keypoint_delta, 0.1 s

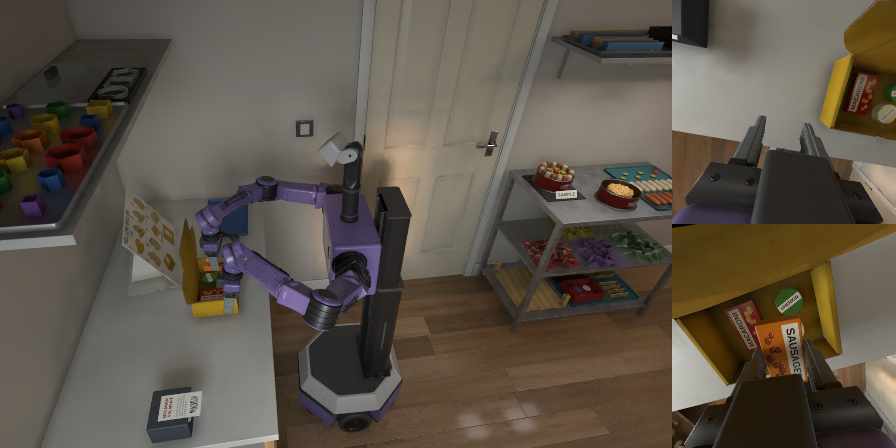R -416 1107 1200, 1 100 1, -3 -1 100, 54. L -316 1056 948, -21 98 -6, -18 2 98, 50. Base. Camera 2019, 2 60 80, 100 -4 0

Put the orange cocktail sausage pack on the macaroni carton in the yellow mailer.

R492509438508500504491501493 L500500500500499500500500500 B500500500
